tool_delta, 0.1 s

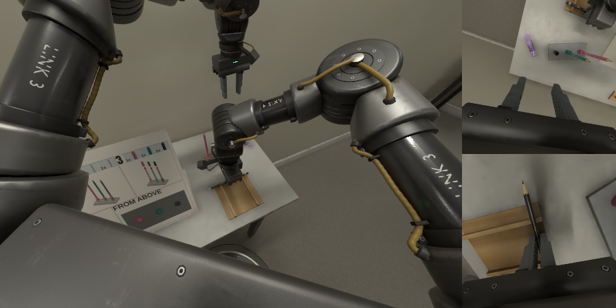R -8 526 286, 0 100 0, -42 0 91, 7. L 2 295 515, 1 100 -1, -86 0 -52, 46. Base. Head 14 52. Camera 550, 0 78 62, 100 0 0

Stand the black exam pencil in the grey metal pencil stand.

R499500482499502500493 L500500500 B500500500
